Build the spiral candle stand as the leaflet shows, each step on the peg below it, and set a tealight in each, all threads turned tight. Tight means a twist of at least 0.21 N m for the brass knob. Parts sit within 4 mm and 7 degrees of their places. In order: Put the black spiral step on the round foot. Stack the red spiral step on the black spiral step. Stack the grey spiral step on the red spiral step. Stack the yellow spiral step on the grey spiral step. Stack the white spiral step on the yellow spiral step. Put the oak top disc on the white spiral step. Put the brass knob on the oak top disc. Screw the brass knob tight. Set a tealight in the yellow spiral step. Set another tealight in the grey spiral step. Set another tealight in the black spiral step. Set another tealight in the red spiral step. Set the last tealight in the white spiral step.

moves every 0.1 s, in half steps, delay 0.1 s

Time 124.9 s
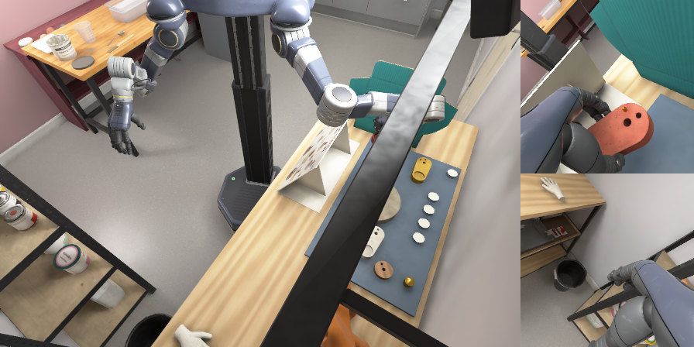C554 R380679426500600500477500403096t515488623i521606624m504606625r487607622l472604602e366679507 L608699441505600503554500416049t515484624i523420625m506421625r490457556l478458551e546636409

L477428440500554500500e420470475
L473456435500558500500e414488482
L471482432502558499500e415496488
L469498431502558499500e415504494
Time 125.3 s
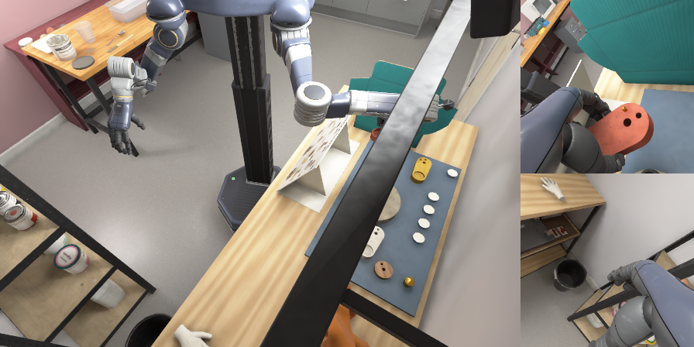C554 R380679426500600500477500403096t515488623i521606624m504606625r487607622l472604602e366679507 L603686427505600500514499401049t515484624i523420625m506421625r490457556l478458551e528629404

L463508429500558500500e413506500
L460514430500558500500e414510506
L455516430500558500500e418512511
L458524437500552500500e432516513
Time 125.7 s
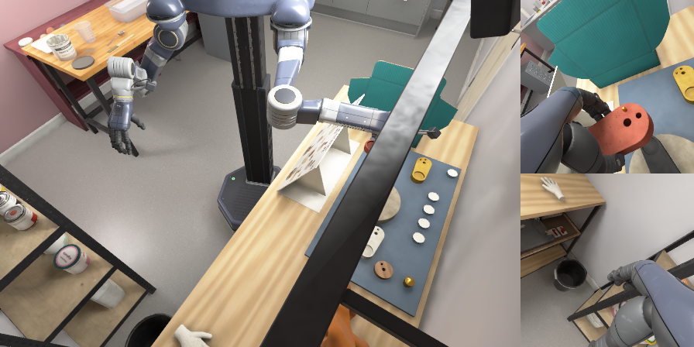C554 R380679426500600500477500403096t515488623i521606624m504606625r487607622l472604602e366679507 L594688411505600499470500405049t515484624i523420625m506421625r490457556l478458551e509630404

L464532450500542500500e445518514
L479530472499524498500e467512509
L494522490497510499500e489512505
L500510500e498504501
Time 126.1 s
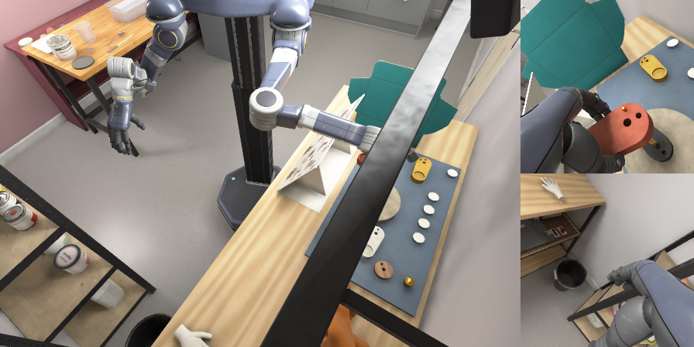C554 R379680426500600500477500403096t515488623i521606624m504606625r487607622l472604602e366680507 L588695401505600498447501416049t515484624i523420625m506421625r490457556l478458551e497634406

Le502498499
L499498503
hold
L499498503
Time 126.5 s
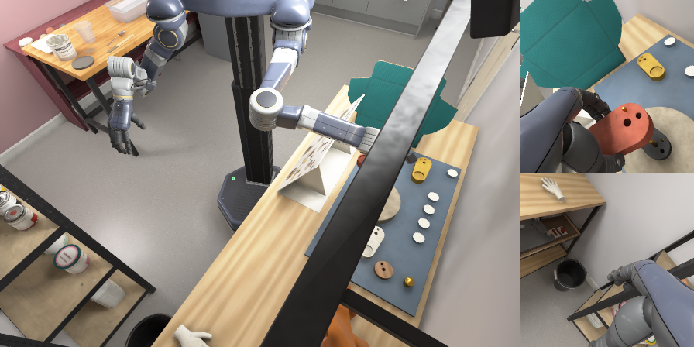C554 R380679426500600500477500403096t515488623i521606624m504606625r487607622l472604602e366679507 L588696401505600497445500416049t515484624i523420625m506421625r490457556l478458551e497634407

L499498503
L499502503
L499504503500502500500
L499506503502502499500
L499506503
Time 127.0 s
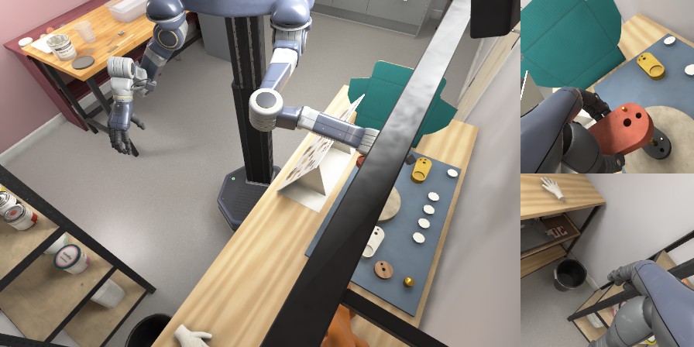C554 R379679426500600500477500403096t515488623i521606624m504606625r487607622l472604602e366679507 L588697401505600497445500416049t515484624i523420625m506421625r490457556l478458551e496635407

L501506502
L501508502
L500508504
L499508503
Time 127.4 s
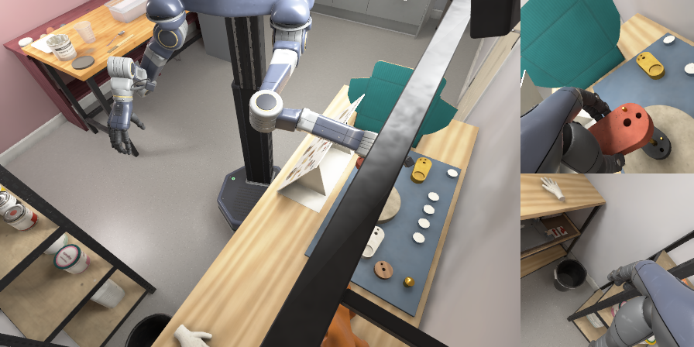C554 R379679426500600500477500403096t515488623i521606624m504606625r487607622l472604602e366679507 L588699401505600498445501417049t515484624i523420625m506421625r490457556l478458551e497637407

L499506503
L501506502
L501508502
L499506503
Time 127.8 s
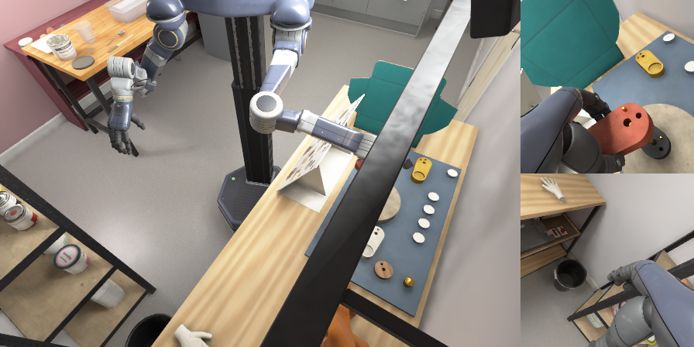C554 R379679426500600500477500403096t515488623i521606624m504606625r487607622l472604602e366679507 L588701401505600498445501417049t515484624i523420625m506421625r490457556l478458551e497638407

L499502503
hold
hold
Lt501469492m501517496
hold
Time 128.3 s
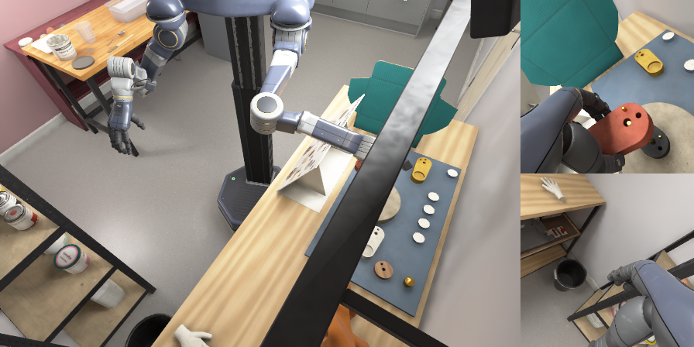C554 R380679426500600500477500403096t515488623i521606624m504606625r487607622l472604602e366679507 L588703401505600497445501417049t515484624i523420625m506421625r490457556l478458551e497639407

L501500502
L501508502
L499520503
L499538503e505516502
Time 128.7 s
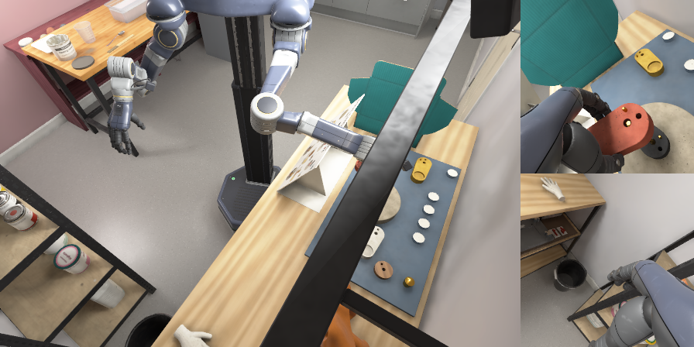C554 R380679427500600500477500403096t515488623i521606624m504606625r487607622l472604602e366679507 L588703401505600498445501417049t514484624i524420625m507421626r490457556l478458551e497639407

L499552503e510522502
L499558503e510526504
L499558503
L499556503
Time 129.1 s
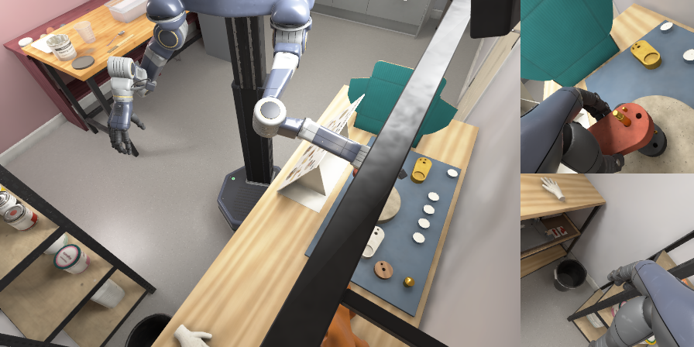C554 R380679426500600500477500403096t515488623i521606624m504606625r487607622l472604602e366679507 L588715401505600498445501417049t514484624i524420625m508421626r490457556l478458551e499644408

L499552503
L499540503t503469492m499517495
L499528503
L498516501
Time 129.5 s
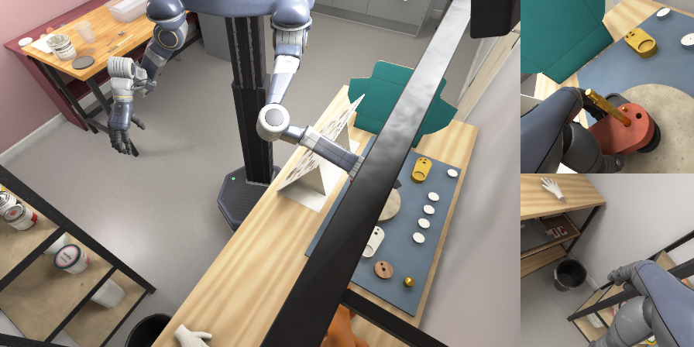C554 R380679426500600500477500403096t515488623i521606624m504606625r487607622l472604602e366679507 L588727401505600498445501417049t514484624i524420625m507421626r490457556l478458551e501651410

L498508501
L499500503
Le503492497
hold
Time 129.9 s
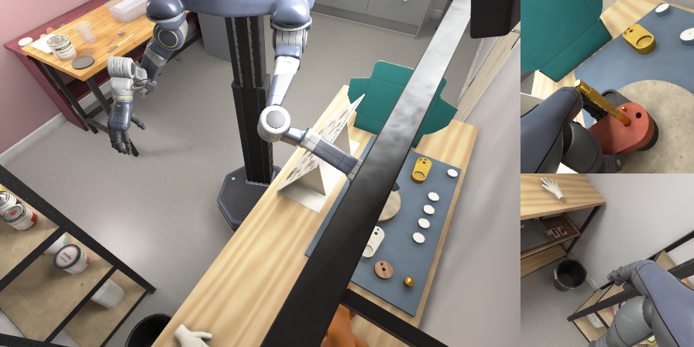C554 R379679427500600500477500403096t515488623i521606624m504606625r487607622l472604602e366679507 L588729401505600497445501417049t515484624i524420625m507421626r490457556l478458551e502653411

hold
L499500503t502476495i499513498m499513497
Lt500492499i500504500m500504499
Lt500501500i500499500m500499500
Lt500502500i500498500m500498500
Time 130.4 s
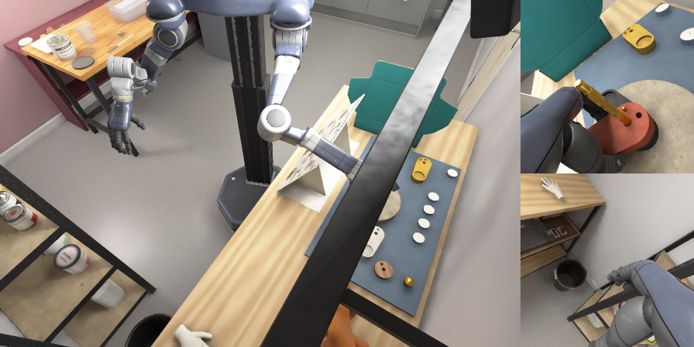C554 R379680427500600500477500403096t515488623i521606624m504606625r487607622l472604602e366679508 L588729401505600497445501417050t515485624i524420625m507420626r490457556l478458551e502652410

Lt500503500i500497500m500497500
Lt500503500i500496500m500496500
Lt500506500i500495500m500495500r500502504l500501502
Lt500504500i500498500m500498500r500501504l501502506
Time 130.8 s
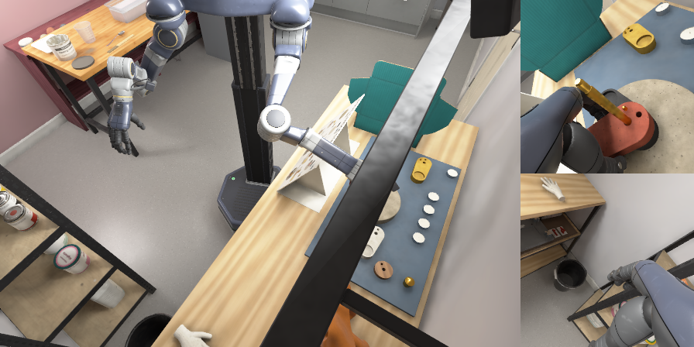C554 R379680426500600500477500403096t515488623i521606624m504606625r487607622l472604602e366679508 L587730401505600498445501417058t515489624i524415625m507416626r490457556l478458551e502652410

L501496502t500504500i500499500m499498500r500502507
L502484504t500501500l500501502
L499468507500494500500t500502500i500498500m499498500r500499503l500500502
L487450521501480502500r500500502
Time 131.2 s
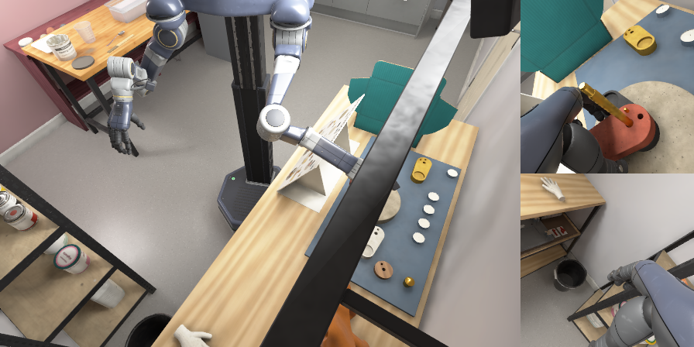C554 R379679426500600500477500403096t515488623i521606624m504606625r487607622l472604602e366679508 L587727401505600498445501416064t515493624i524414625m506413626r490460563l479461557e501651410

L478438535501466502500r500500502e493462488
L476438547501454502500l500500502e502456484
L478446551500446504500
L490450548500442504500
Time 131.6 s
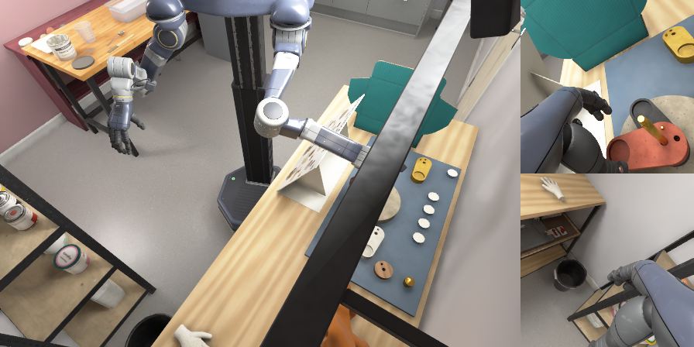C554 R379680427500600500477500403096t515488623i521606624m504606625r487607622l472604602e366679508 L583716408505600499466501406067t515494625i524412625m506412626r490459565l479461559e500644408

L504450542502440504500
L521450535502440504500e575466483
L537450526500440504500e588458487
L551450518499440503500e608462494
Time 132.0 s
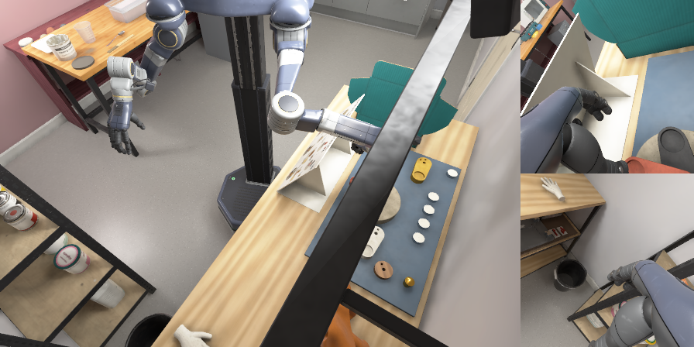C554 R379679426500600500477500403096t515488623i521606624m504606625r487607622l472604602e366679507 L585703417502600501516500401067t515494625i524412625m506412626r490459565l478461560e510637404

L557452513499444503500
L551460507499456503500
L537472506499468503500
L519486503498484501500
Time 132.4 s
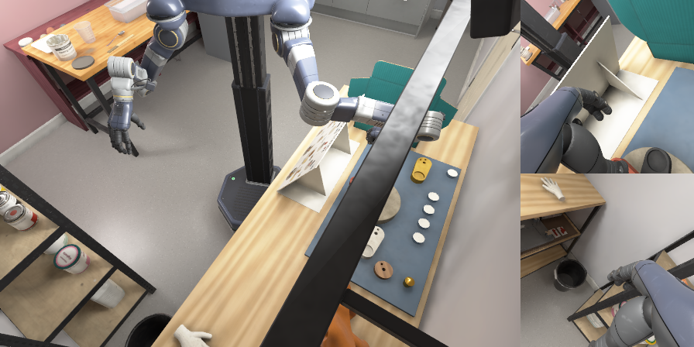C554 R380679427500600500477500403096t515488623i521606624m504606625r487607622l472604602e366679508 L596694419500600501552501415067t515494625i524412625m506412626r490459565l478461560e533630404

hold
hold
L499498503500500500500
hold
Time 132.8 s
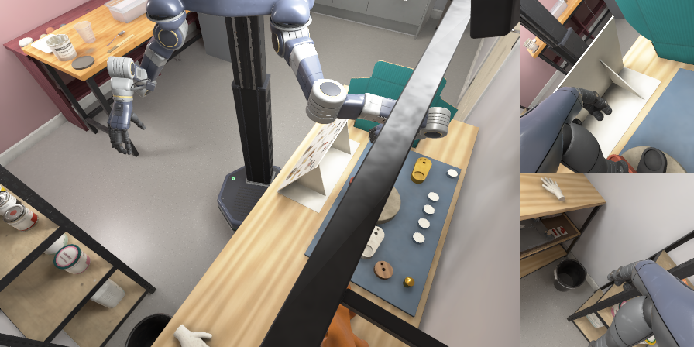C554 R379680426500600500477500403096t515488623i521606624m504606625r487607622l472604602e366679507 L597693419499600500556500417067t515494625i524412625m506412626r490459565l478461560e537629405

hold
hold
hold
B502499500
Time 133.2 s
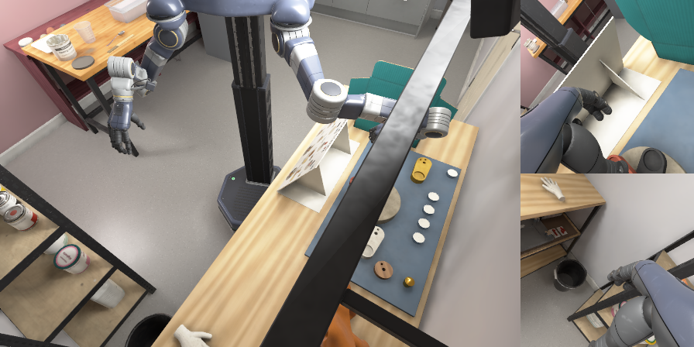C554 R380679427500600500477500403096t515488623i521606624m504606625r487607622l472604602e366679507 L597693419499600500556501417067t515494625i524412625m506412626r490459565l478461560e537629406

B509497500
B519493500
B528490500
B536487500
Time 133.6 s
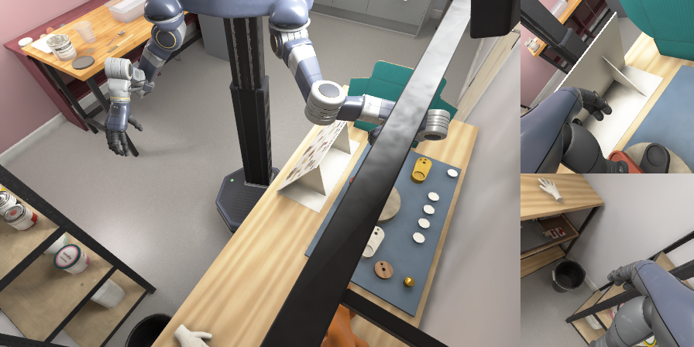C554 R377679423500600500477500403096t515488623i521606624m504606625r487607622l472604602e363679504 L595693415499600500556501417067t515494625i524412625m506412626r490459565l478461560e535629402

B543484500
B548482501
B551481501
B552481500
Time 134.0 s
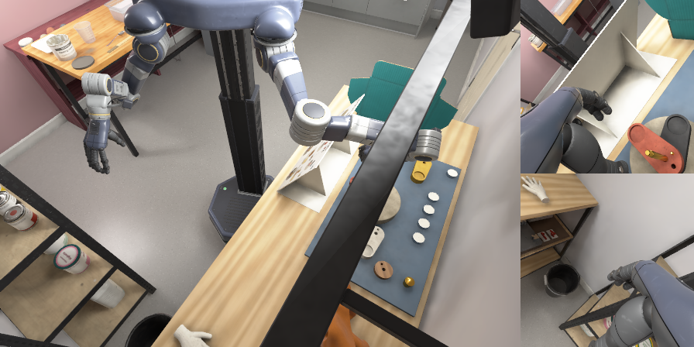C554 R367680406500600500477500403096t515488623i521606624m504606625r487607622l472604602e353679487 L584693399499600500556501417067t515494625i524412625m506412626r490459565l478461560e524629386

B552481500
B550482500
B545483500
B539485500
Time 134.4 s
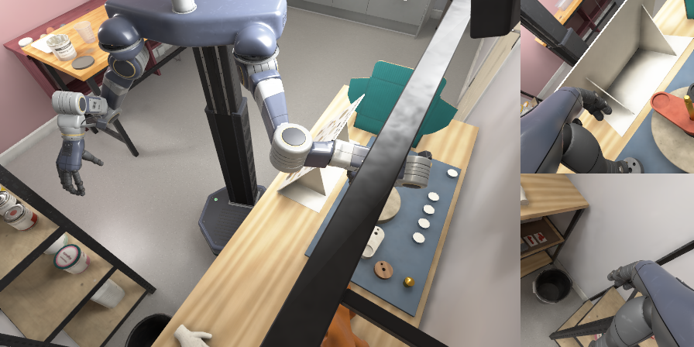C554 R353680386500600500477500403096t515488623i521606624m504606625r487607622l472604602e340679467 L571693379499600500556501417067t515494625i524412625m506412626r490459565l478461560e511629365

B532488501
B523492501
B513495500
hold
